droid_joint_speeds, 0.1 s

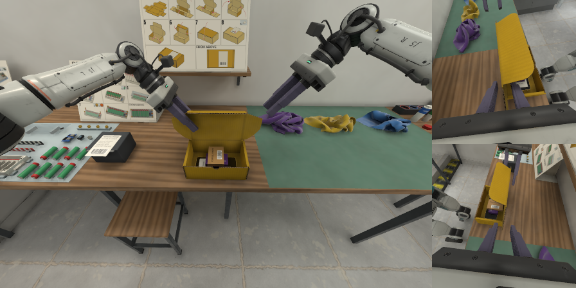R joints 101 38 -85 59 -56 89 -64, 581 -177 213, 1 59 -81, 100 -1 0, 35. L joints 93 30 -85 63 -60 78 -59, 584 77 148, -1 -59 -81, -100 2 0, 35. Torso joints 297. Base. Head 0 43. Camera 153 0 451, 73 0 -68, 0 -100 0

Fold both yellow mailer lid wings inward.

[-0.09, 0.02, -0.01, 0.19, -0.03, -0.16, 0.09, 0.73, 0.01, 0.09, 0.02, -0.01, 0.02, 0.07, -0.07, 0.72, -0.001, 0.000, 0.000, 0.00, 0.00, 0.00]
